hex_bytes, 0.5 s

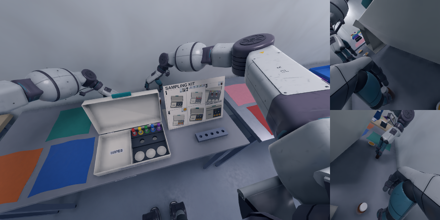R -80 569 678, 10 100 0, -100 10 0, 54, tips 21 21 153, 30 95 154, 6 96 155. L -360 609 552, 0 100 0, -100 0 2, 21, tips 21 -36 153, 29 -78 154, 6 -77 154. Base. Head -14 50. Camera 673, 0 77 64, 100 0 0

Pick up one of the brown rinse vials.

8FF7668037E67A34148BA800800800800800800800800800800800800800800800FFF8017E680080084A8018008387FC800800800800800
